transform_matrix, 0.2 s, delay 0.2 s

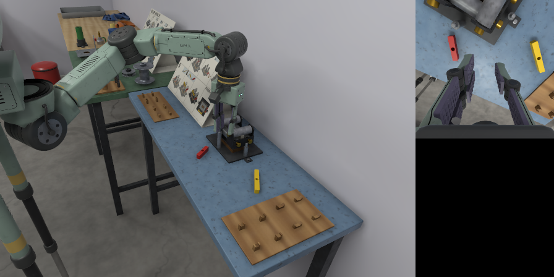R 725 -145 141, 0 0 -100, 47 -88 0, 30. Base. Camera 315 -775 603, 40 72 -56, 88 -47 3
matrix: 0.881 0.473 -0.001 0.725 0.473 -0.881 0.002 -0.145 0.000 -0.003 -1.000 0.141; gripper: 0.030
base: 0.000 0.000 0.000

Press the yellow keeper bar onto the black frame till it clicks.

matrix: 0.678 0.735 0.000 0.741 0.735 -0.678 -0.003 -0.248 -0.002 0.002 -1.000 0.096
